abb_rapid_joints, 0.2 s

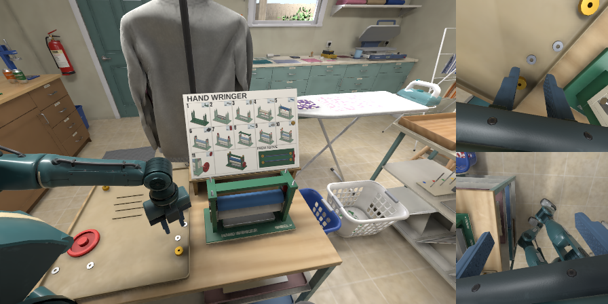R joints 120 72 -92 122 -68 107 -83, 337 -300 355, 0 0 -100, -69 -72 0, 110. L joints 70 72 -94 124 73 -75 -71, 337 293 80, -1 -1 -100, 81 -59 0, 34. Torso joints 436. Base. Head 21 36. Camera 111 32 579, 75 29 -59, 36 -93 0
T_ROB_R: MoveAbsJ [119.8,71.6,-92.1,121.7,-67.6,107.0,-82.9], vmax, fine, tool0;
T_ROB_R: g_MoveTo 110.0;
T_ROB_L: MoveAbsJ [70.5,72.2,-94.0,124.2,72.5,-75.0,-71.4], vmax, fine, tool0;
T_ROB_L: g_MoveTo 33.7;
Set_torso [435.8];
Set_base [0.0,0.0,0.0];
Set_head [21.4,36.5];

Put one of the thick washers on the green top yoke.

T_ROB_L: MoveAbsJ [68.8,72.1,-94.8,123.3,70.8,-73.1,-72.0], vmax, fine, tool0;
Set_base [0.0,-0.3,0.0];
